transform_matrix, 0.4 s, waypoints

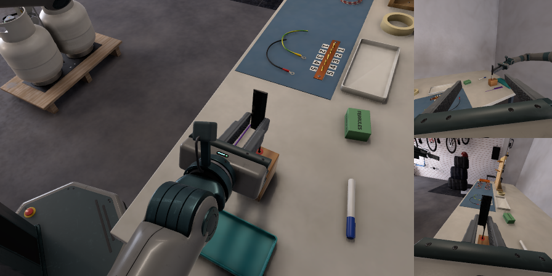R 646 -332 970, 76 54 -35, 58 -81 0, 25. L 708 184 1100, 9 -99 -7, -98 -10 17, 128. Camera 432 -621 1396, 22 56 -79, 89 -45 -7
right matrix: 0.281 0.583 0.762 0.646 0.207 -0.812 0.545 -0.332 0.937 0.005 -0.349 0.970; gripper: 0.025
left matrix: 0.175 -0.980 0.093 0.708 -0.054 -0.104 -0.993 0.184 0.983 0.169 -0.071 1.100; gripper: 0.128

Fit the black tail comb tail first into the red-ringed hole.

right matrix: 0.281 0.583 0.762 0.646 0.206 -0.813 0.545 -0.332 0.937 0.004 -0.349 0.958; gripper: 0.012
left matrix: 0.174 -0.980 0.093 0.708 -0.053 -0.104 -0.993 0.184 0.983 0.168 -0.070 1.100
